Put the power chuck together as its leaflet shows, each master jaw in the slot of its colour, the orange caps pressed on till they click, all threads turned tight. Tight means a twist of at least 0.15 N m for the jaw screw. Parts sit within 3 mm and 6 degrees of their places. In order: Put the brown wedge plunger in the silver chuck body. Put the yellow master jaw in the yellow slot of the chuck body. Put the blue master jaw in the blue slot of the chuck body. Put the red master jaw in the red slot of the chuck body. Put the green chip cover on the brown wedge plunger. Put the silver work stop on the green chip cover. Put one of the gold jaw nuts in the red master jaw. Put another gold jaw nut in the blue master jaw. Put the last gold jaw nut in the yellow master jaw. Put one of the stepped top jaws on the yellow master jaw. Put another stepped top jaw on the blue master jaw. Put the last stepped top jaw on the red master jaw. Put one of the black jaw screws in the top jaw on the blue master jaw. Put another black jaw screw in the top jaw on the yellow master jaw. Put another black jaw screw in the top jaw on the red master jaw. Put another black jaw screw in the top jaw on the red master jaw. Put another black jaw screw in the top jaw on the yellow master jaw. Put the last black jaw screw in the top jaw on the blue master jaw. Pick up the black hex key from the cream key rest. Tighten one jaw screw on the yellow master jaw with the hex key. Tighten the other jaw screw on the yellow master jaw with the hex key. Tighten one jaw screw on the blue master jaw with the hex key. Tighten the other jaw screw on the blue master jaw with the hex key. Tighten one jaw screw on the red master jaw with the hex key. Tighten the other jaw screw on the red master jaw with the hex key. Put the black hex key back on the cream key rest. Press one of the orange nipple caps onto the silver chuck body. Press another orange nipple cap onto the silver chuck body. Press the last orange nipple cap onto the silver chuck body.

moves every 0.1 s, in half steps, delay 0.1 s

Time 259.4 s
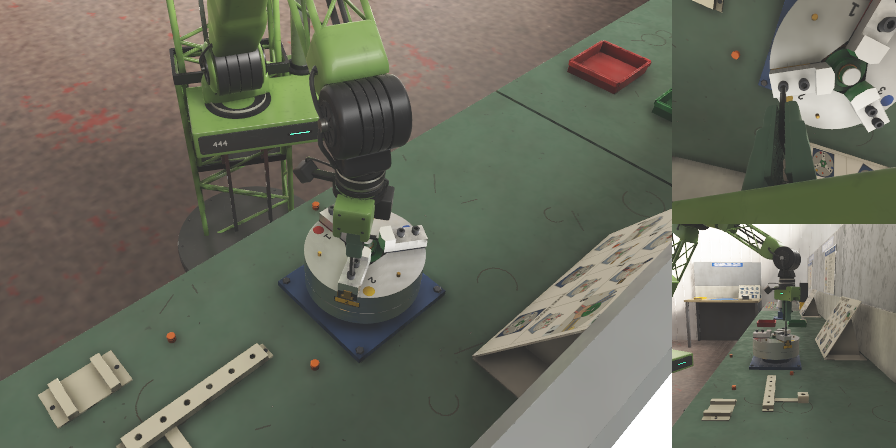C546 R510665393500600500526500596006e472552490

R498500498500582500500
R498500498500582500500
R498498500500578500500
R500496500500546500500
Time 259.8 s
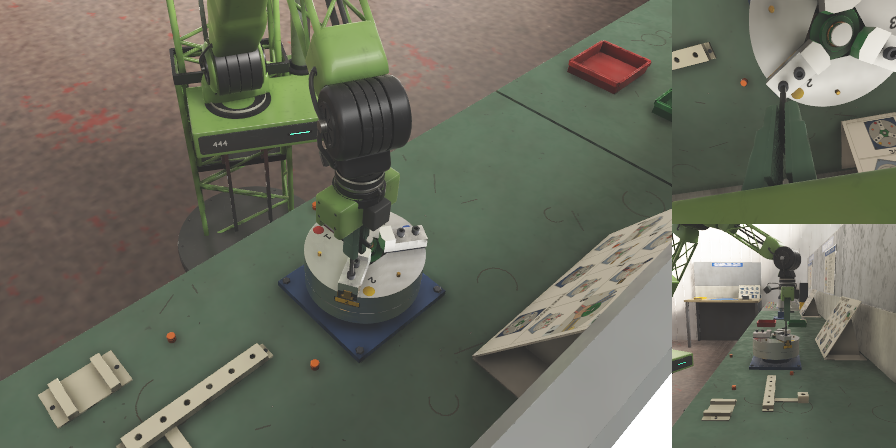C546 R509665392500600500576500565006e472553490

R500492500500508500500
R500488500500494500500
R500484500500494500500
R500490500500472500500
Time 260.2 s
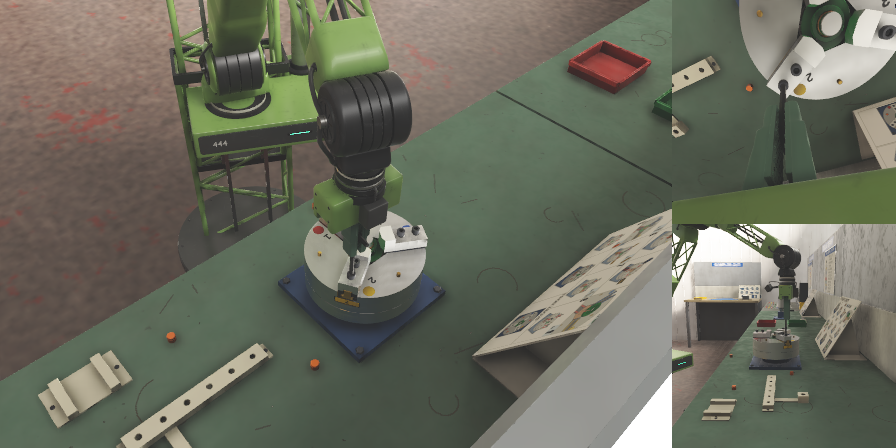C546 R509663393500600500583500556006e472552491

R500498498500440500500
R500500500500422500500
R502500502500418500500
R502500502500420500500
